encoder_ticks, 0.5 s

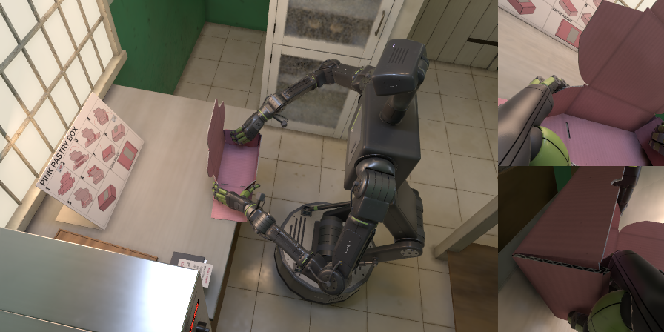R joints 39 49 -61 108 43 -29 -48, 526 -128 833, 77 -1 -64, 2 100 0, 14, tips 13 34 124, 22 64 124, 5 62 123, -12 61 121, -28 63 109. L joints 6 41 -31 105 67 -15 50, 475 102 842, 18 -93 -31, -98 -19 2, 96, tips 15 36 106, 21 -129 107, 4 -130 108, -12 -131 104, -31 -125 83. Torso joints 402. Base. Camera 323 848 2075, 8 -56 -83, -98 -21 4
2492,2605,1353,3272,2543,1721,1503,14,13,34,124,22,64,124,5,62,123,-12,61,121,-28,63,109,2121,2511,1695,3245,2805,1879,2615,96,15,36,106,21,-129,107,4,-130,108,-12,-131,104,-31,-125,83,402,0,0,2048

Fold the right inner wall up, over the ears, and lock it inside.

2489,2602,1353,3268,2537,1716,1506,0,21,68,107,21,48,119,5,49,117,-12,61,121,-28,63,109,2082,2444,1753,3262,2694,1831,2667,96,15,36,106,22,-128,108,4,-130,108,-12,-131,104,-30,-126,83,402,0,0,2048
